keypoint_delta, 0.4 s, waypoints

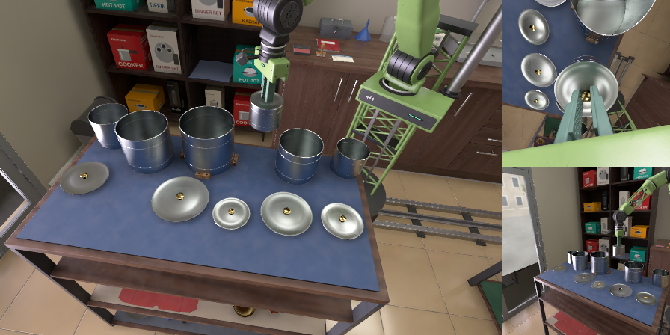R 72 428 684, 0 100 0, -41 0 91, 15. Base. Camera 1610, 4 72 69, 100 -6 0

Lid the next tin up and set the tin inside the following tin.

R590511493494500514505500486 B500500500
